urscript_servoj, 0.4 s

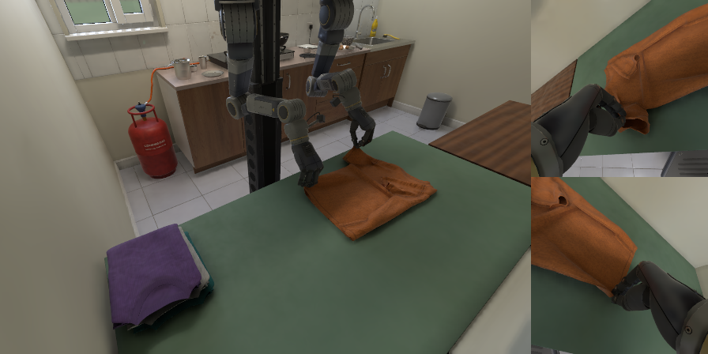R joints 26 -15 -32 112 -14 -66 10, 388 -156 847, -6 0 -100, 99 -9 -6, 0, tips 15 38 126, 22 50 125, 4 52 126, -13 47 122, -28 49 110. L joints -11 -12 -18 118 -26 -81 41, 356 114 880, -6 -1 -100, -96 -26 6, 0, tips 14 -44 122, 20 -54 125, 4 -53 124, -13 -49 122, -27 -51 109. Torso joints 658. Base. Camera 829 -627 1354, -66 44 -61, 57 82 -2
servoj([0.4592, -0.2585, -0.5635, 1.9525, -0.2381, -1.1478, 0.1724]) # right
rq_move(255) # right
set_thumb([0.015, 0.038, 0.126]) # right
set_index([0.022, 0.050, 0.125]) # right
set_middle([0.004, 0.052, 0.126]) # right
set_ring([-0.013, 0.047, 0.122]) # right
set_little([-0.028, 0.049, 0.110]) # right
servoj([-0.1895, -0.2062, -0.3159, 2.0580, -0.4574, -1.4157, 0.7123]) # left
rq_move(255) # left
set_thumb([0.014, -0.044, 0.122]) # left
set_index([0.020, -0.054, 0.125]) # left
set_middle([0.004, -0.053, 0.124]) # left
set_ring([-0.013, -0.049, 0.122]) # left
set_little([-0.027, -0.051, 0.109]) # left
set_torso([0.658])
set_base([0.000, 0.000, 0.0000])

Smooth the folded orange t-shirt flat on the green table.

servoj([0.4595, -0.2359, -0.5731, 1.9464, -0.2343, -1.1731, 0.1817]) # right
set_thumb([0.018, 0.067, 0.114]) # right
set_index([0.019, 0.036, 0.119]) # right
set_middle([0.005, 0.046, 0.123]) # right
set_little([-0.028, 0.049, 0.109]) # right
servoj([-0.1834, -0.1745, -0.3097, 2.0578, -0.4313, -1.4392, 0.6779]) # left
set_thumb([0.018, -0.060, 0.115]) # left
set_index([0.020, -0.042, 0.120]) # left
set_middle([0.004, -0.050, 0.122]) # left
set_ring([-0.013, -0.050, 0.122]) # left
set_little([-0.027, -0.052, 0.109]) # left
